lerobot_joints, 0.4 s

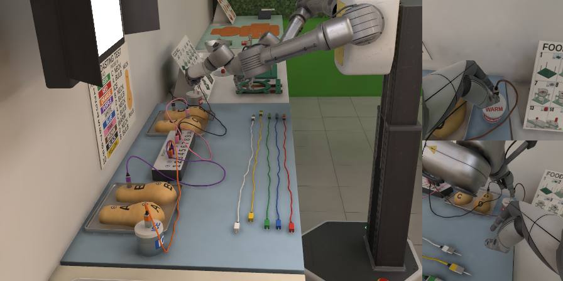R joints 31 81 -72 133 10 -37 105, 496 -248 108, 1 42 -91, 100 -1 0, 12, tips 15 30 134, 16 71 135, 7 47 80, -11 43 71. L joints 73 -1 -85 60 22 -54 134, 724 -278 121, 19 -58 -79, -94 -33 1, 1, tips 17 -38 134, 17 -64 136, 7 -48 67, -11 -46 60. Torso joints 807. Base. Camera 372 1857 801, 12 -90 -41, -99 -11 -5
{"right_j1.pos": 31.3, "right_j2.pos": 81.0, "right_j3.pos": -71.7, "right_j4.pos": 133.0, "right_j5.pos": 9.8, "right_j6.pos": -37.0, "right_j7.pos": 105.4, "right_grip.pos": 12, "right_thumb_x.pos": 15.2, "right_thumb_y.pos": 30.5, "right_thumb_z.pos": 134.2, "right_index_x.pos": 16.3, "right_index_y.pos": 70.6, "right_index_z.pos": 135.2, "right_middle_x.pos": 6.8, "right_middle_y.pos": 47.1, "right_middle_z.pos": 80.0, "right_ring_x.pos": -10.6, "right_ring_y.pos": 43.4, "right_ring_z.pos": 70.9, "left_j1.pos": 72.6, "left_j2.pos": -0.8, "left_j3.pos": -84.9, "left_j4.pos": 60.1, "left_j5.pos": 21.6, "left_j6.pos": -54.2, "left_j7.pos": 133.9, "left_grip.pos": 1, "left_thumb_x.pos": 16.5, "left_thumb_y.pos": -38.4, "left_thumb_z.pos": 134.3, "left_index_x.pos": 17.2, "left_index_y.pos": -63.6, "left_index_z.pos": 135.8, "left_middle_x.pos": 7.3, "left_middle_y.pos": -48.4, "left_middle_z.pos": 67.3, "left_ring_x.pos": -10.7, "left_ring_y.pos": -46.4, "left_ring_z.pos": 60.0, "t1.pos": 807.1, "forward.pos": 0.0, "left.pos": 0.0, "turn_left.pos": 0.0}

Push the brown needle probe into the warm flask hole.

{"right_j1.pos": 31.4, "right_j2.pos": 81.1, "right_j3.pos": -71.7, "right_j4.pos": 133.1, "right_j5.pos": 9.9, "right_j6.pos": -37.0, "right_j7.pos": 105.4, "right_grip.pos": 12, "right_thumb_x.pos": 15.8, "right_thumb_y.pos": 30.6, "right_thumb_z.pos": 134.2, "right_index_x.pos": 16.0, "right_index_y.pos": 70.3, "right_index_z.pos": 135.1, "right_middle_x.pos": 6.8, "right_middle_y.pos": 46.6, "right_middle_z.pos": 79.8, "right_ring_x.pos": -10.6, "right_ring_y.pos": 43.3, "right_ring_z.pos": 70.5, "left_j1.pos": 72.6, "left_j2.pos": -1.2, "left_j3.pos": -87.2, "left_j4.pos": 58.6, "left_j5.pos": 22.3, "left_j6.pos": -52.4, "left_j7.pos": 135.5, "left_grip.pos": 0, "left_thumb_x.pos": 21.5, "left_thumb_y.pos": -47.4, "left_thumb_z.pos": 131.2, "left_index_x.pos": 18.8, "left_index_y.pos": -53.1, "left_index_z.pos": 132.5, "left_middle_x.pos": 7.3, "left_middle_y.pos": -48.4, "left_middle_z.pos": 67.8, "left_ring_x.pos": -10.7, "left_ring_y.pos": -46.2, "left_ring_z.pos": 60.2, "t1.pos": 806.1, "forward.pos": 0.0, "left.pos": 0.0, "turn_left.pos": 0.0}
